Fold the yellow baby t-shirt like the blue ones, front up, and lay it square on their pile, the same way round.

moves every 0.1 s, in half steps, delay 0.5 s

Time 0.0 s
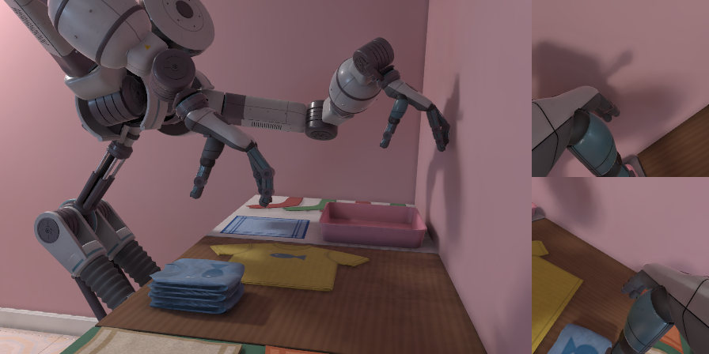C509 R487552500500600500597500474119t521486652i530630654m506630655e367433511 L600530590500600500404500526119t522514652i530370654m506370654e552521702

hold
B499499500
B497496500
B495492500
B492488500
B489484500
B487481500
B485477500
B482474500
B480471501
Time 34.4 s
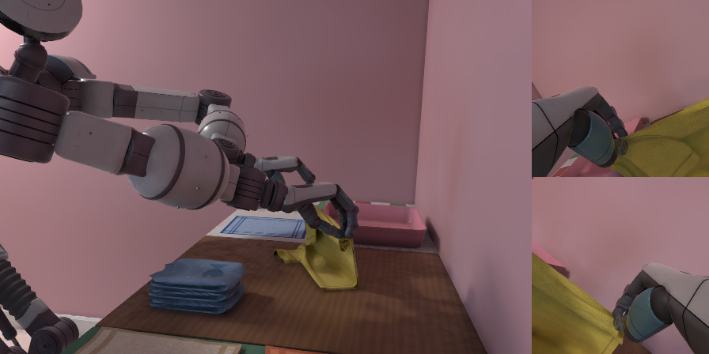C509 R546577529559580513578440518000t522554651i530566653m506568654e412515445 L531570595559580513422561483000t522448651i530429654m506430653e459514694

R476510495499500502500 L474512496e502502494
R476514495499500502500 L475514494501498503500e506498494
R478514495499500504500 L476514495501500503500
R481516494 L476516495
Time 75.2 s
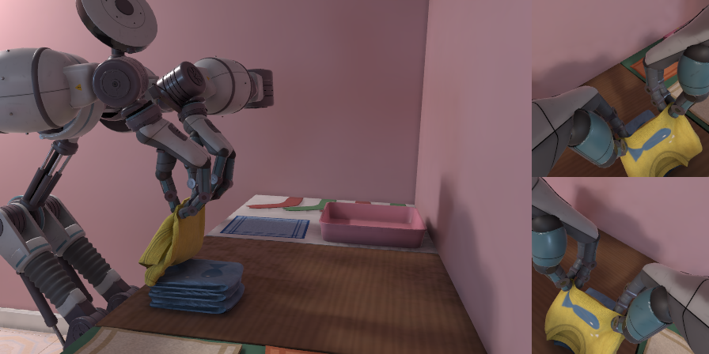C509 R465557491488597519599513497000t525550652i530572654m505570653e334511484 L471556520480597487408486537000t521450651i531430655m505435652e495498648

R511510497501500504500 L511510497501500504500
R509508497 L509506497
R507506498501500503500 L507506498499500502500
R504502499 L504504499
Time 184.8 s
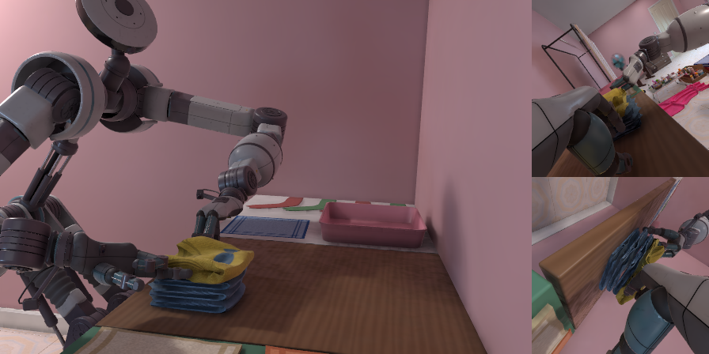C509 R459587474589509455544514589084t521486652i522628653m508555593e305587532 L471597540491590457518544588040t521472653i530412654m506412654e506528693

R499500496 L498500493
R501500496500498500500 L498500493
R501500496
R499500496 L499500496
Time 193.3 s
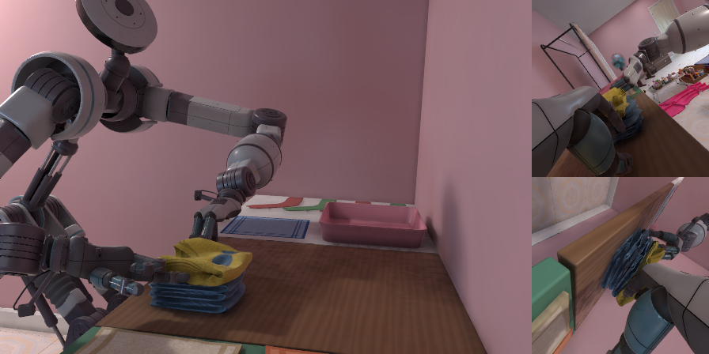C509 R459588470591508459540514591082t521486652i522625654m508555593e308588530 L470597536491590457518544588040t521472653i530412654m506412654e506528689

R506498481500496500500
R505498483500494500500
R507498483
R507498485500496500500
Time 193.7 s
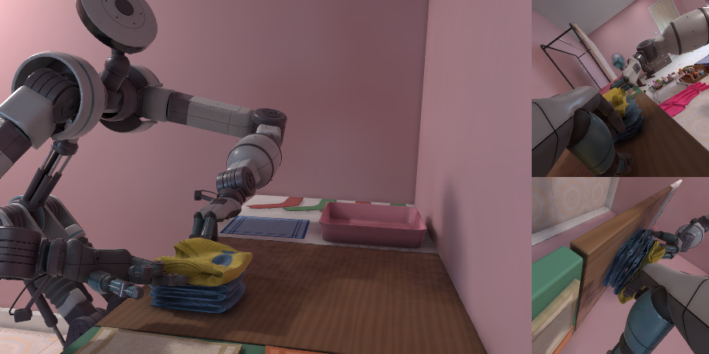C509 R459588467592508462537514592082t521486652i522625654m508555593e311587528 L470597536491590457518544588040t521472653i530412654m506412654e506528689

R505500491
R504500495
hold
hold
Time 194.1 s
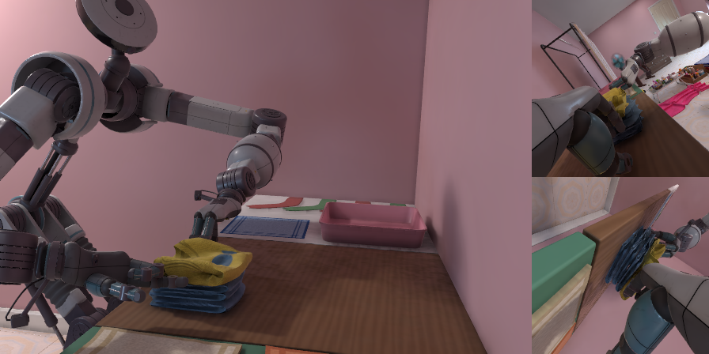C509 R461588463593508465534514593082t521486652i522625654m508555593e314587525 L470597536491590457518544588040t521472653i530412654m506412654e506528689

R500500500
hold
hold
hold
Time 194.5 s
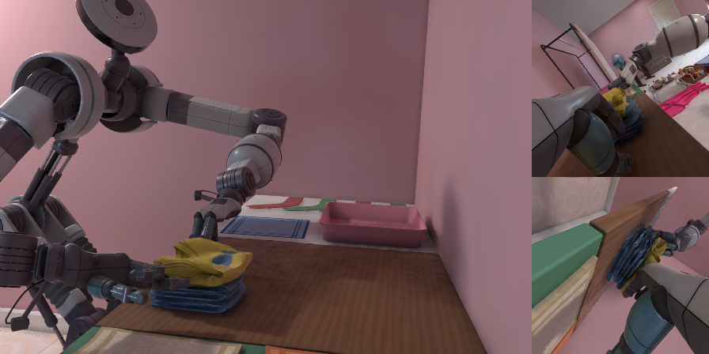C509 R461587462594508466533514593082t521486652i522625654m508555593e316586524 L470597536491590457518544588040t521472653i530412654m506412654e506528689

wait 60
R497498497 L502500507
R493496496 L504500514502500501500
R491494495 L505500518
R490492497 L503498518504500501500t500502500i500498500m500498500
R489492496e491490495 L502498520504500499500t500505500i500495500m500495500
R489492496 L504496522504498499500t500502500i500498500m500498500
R487492496 L501492523506490500500t500504500i500496500m500496500
R488490498 L501488525509482499500t500502500i500499500m500499500
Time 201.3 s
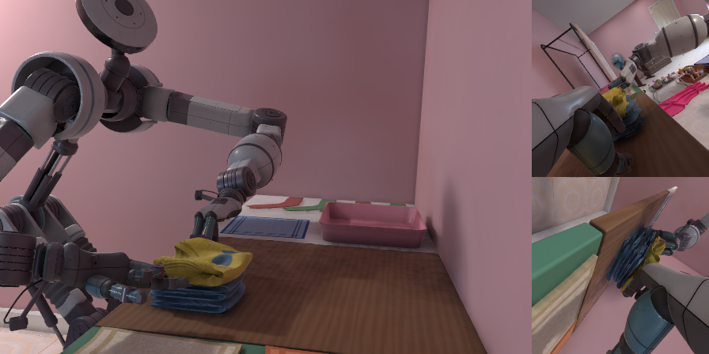C509 R461587461594508466533514593082t521486652i522625654m508555593e315586524 L471597538491590458518543588040t521472653i530412654m506412654e506527691

R488490498 L501480530509478499500t500505500i500495500m500495500
R486488498 L505472531509476499500t500502500i500499500m500499500
R486490498 L504466528511476499500t500504500i500496500m500496500
R485490500 L501466523511476499500t500501500i500499500m500499500
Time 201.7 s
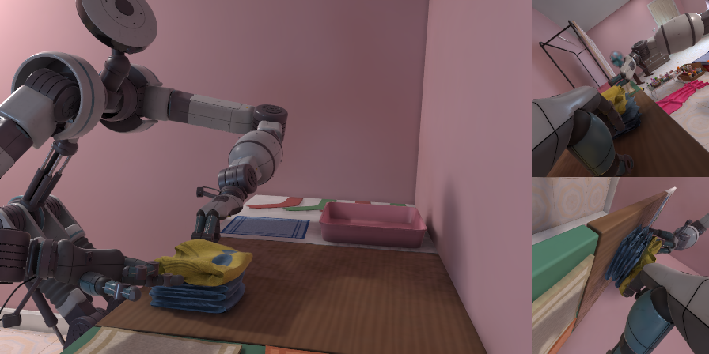C509 R458585460594508466533514593082t521486652i522625654m508555593e313585523 L472596543492591460517541590046t521475653i530408654m506408654e507528696

R484488499 L504466522509476499500t500505500i500496500m500496500
R482486498 L504466520509476499500t500501500i500499500m500499500
R483484501 L505464518508476500500t500504500i500496500m500496500
R481484500501500503500 L503462518508476500500t500501500i500499500m500499500
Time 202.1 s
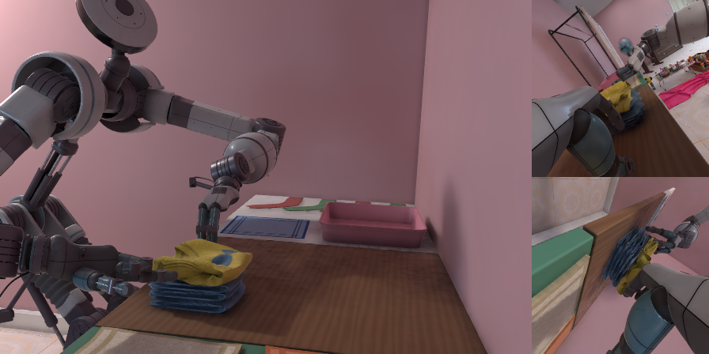C509 R455583460594508466533514593082t521486652i522625654m508555593e312584524 L472592549498594466502534594053t521479653i530405654m506405655e505538703

R479484500e482484498 L502460515508478500500t500504500i500496500m500496500e505478489
R479484502e482486498 L504458514508478500500t500501500i500499500m500499500e507470483
R479482502 L505456512508476502500t500504500i500496500m500496500e508470481
R480484502 L505458510506478502500t500507500i500494500m500494500
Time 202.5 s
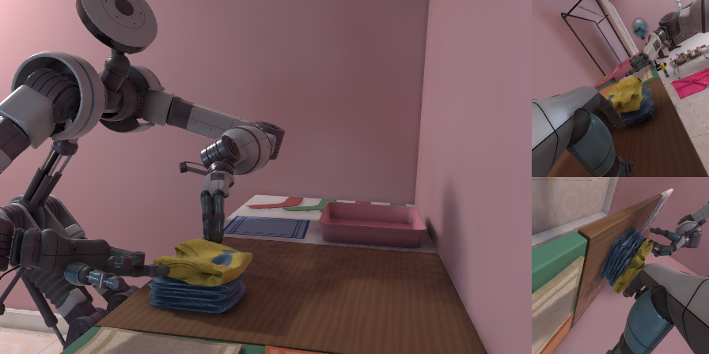C509 R452580460594508466533514593082t521486652i522625654m508555593e309583525 L473584554504596472485528595059t521482653i530402654m506402655e504539704

R489488501500498500500 L501470504504486501500t501510500i500490500m500490500
R496496501 Lt501511500i500489500m500489500
Lt500512500i500489500m500489500
L502502501t500512500i500489500m500489500
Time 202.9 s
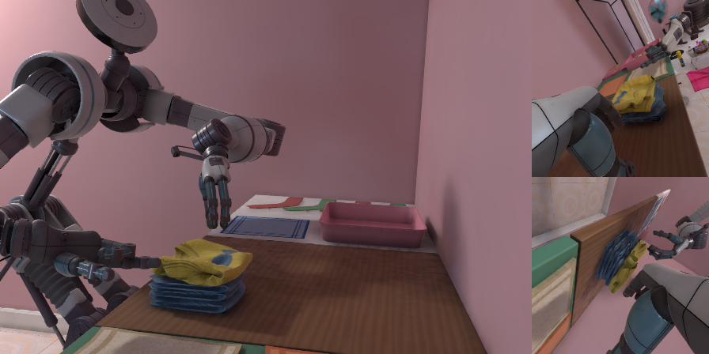C509 R447577460593510466533514593082t521486652i522625654m508555593e305581525 L474576558507597478469523592065t521484653i530399654m506399655e506534702

Lt500511500i500490500m500489500
Lt500509500i500489500m500489500
Lt500509499i500491499m500490500
hold
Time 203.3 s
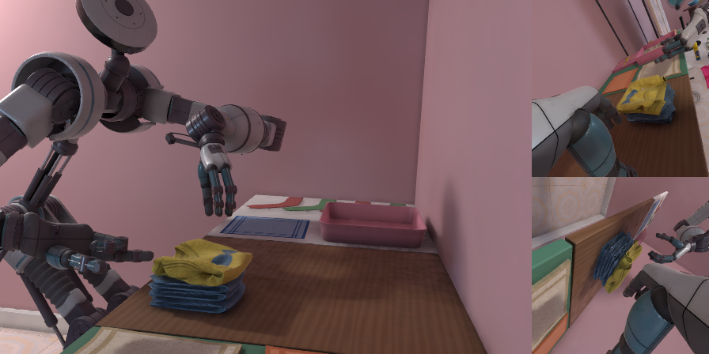C509 R445575460594510467532513594082t521486652i522625654m508555593e304580525 L475571559508598481461521590087t522495653i530388654m506388655e506532700

hold
hold
hold
hold
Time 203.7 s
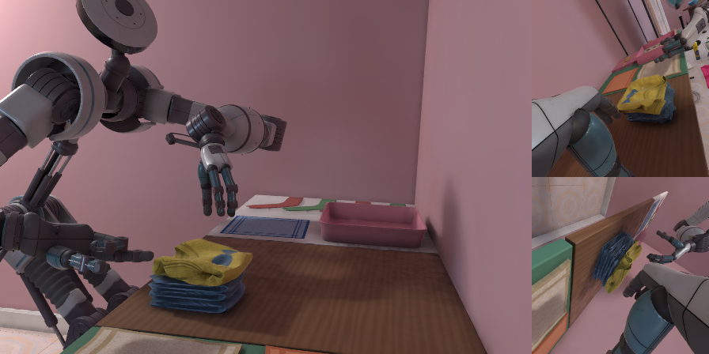C509 R445575460594510467532513594082t521486652i522625654m508555593e304580525 L475571559508598481461521590115t521509653i530374654m505374655e506532700

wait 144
R496498499 L499498502
R492494500501500503500 L496494505500498500500
R488486498 L495488511500496500500
R482480498501500504500 L491484516501494498500
R476476497501500504500 L490480520500492500500
R471474497503500505500 L487476523500492500500
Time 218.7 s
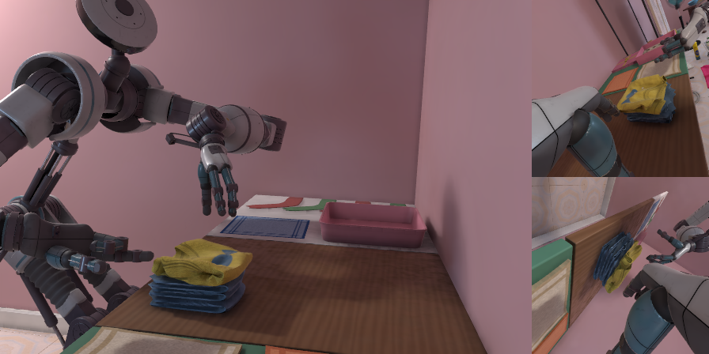C509 R445575460594510467532513594082t521486652i522625654m508555593e304580525 L475571559508598481461521590119t521514652i530370654m505370655e506532700

R470470497502500507500e476472495 L486472525500492500500
R468468496502500507500e475470494 L486472525502490501500
R468468496502500507500e478474495 L485472527502490501500
R468468496502500507500e482480498 L485474527503490499500
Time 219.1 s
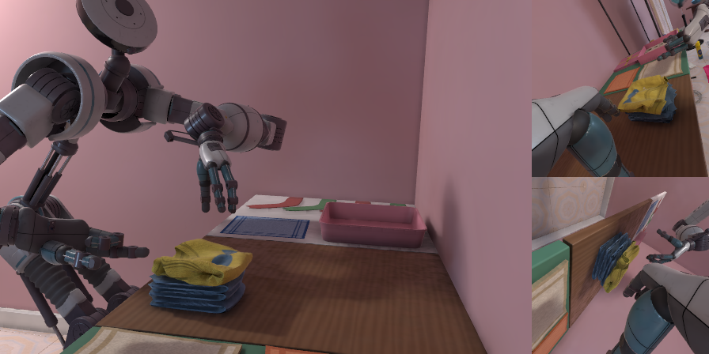C509 R442572460593512467532514594082t521486652i522625654m508555593e302578525 L473569561509598481458521588119t521514652i530370654m505370655e506532701

R470466495503500505500e482478497 L486472525501490498500
R470472497503500505500 L487474523500492500500
R474476496503500505500 L489478522500492500500
R480480498501500504500 L490482518502494501500
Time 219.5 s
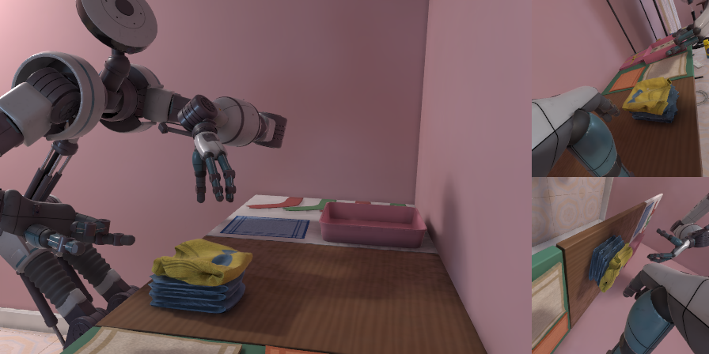C509 R435566459593517467531514594082t521486652i522625654m508555593e297572524 L471563567509598482452521585119t521514652i530370654m505370655e507529702

R486484498 L495488511502496501500
R490492497501500503500 L498492508e501484498
R494496498 L499496504500498500500
R498498499500500500500
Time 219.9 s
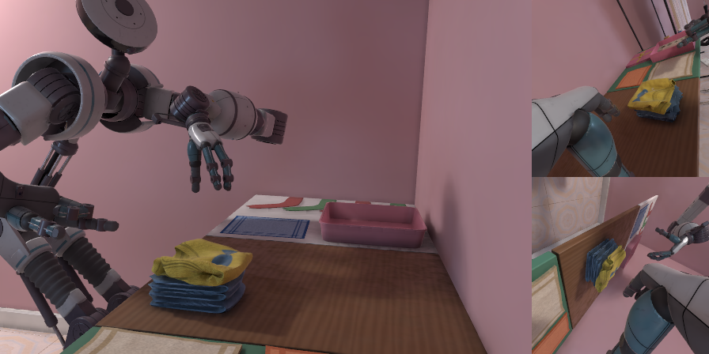C509 R429560458592522467531513594082t521486652i522625654m508555593e293568523 L468557572511598482447521582119t521514652i530370654m505370655e507526703

hold
hold
hold
hold
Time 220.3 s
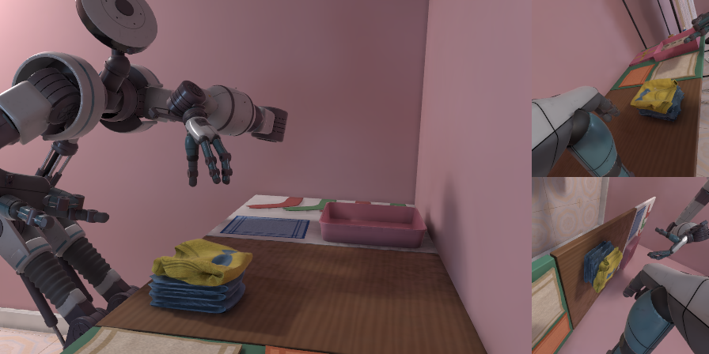C509 R426557458591524467531513594082t521486652i522625654m508555593e293567523 L467555574511598483444520580119t521514652i530370654m505370655e508524703

hold
hold
hold
hold
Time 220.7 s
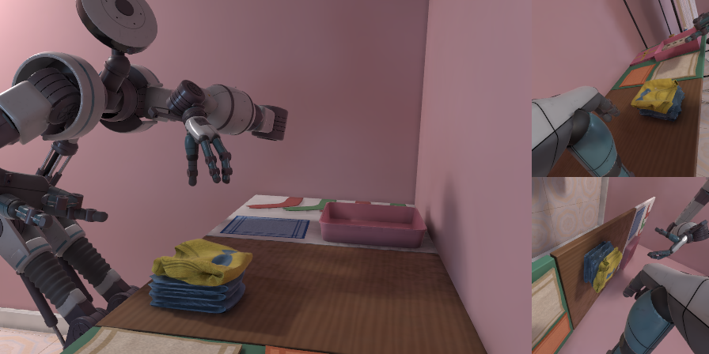C509 R426557458591524467531513594082t521486652i522625654m508555593e293567523 L467555574511598483444521580119t521514652i530370654m505370655e508524703

hold
hold
hold
hold
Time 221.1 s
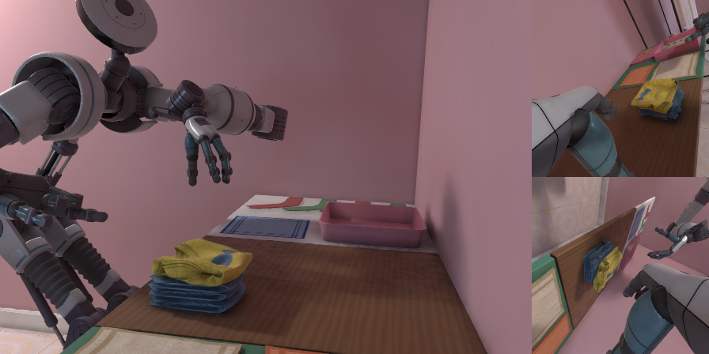C509 R426557458591524467531513594082t521486652i522625654m508555593e293567523 L467555574511598483444521580119t521514652i530370654m505370655e508524703

hold
hold
hold
hold
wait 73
done
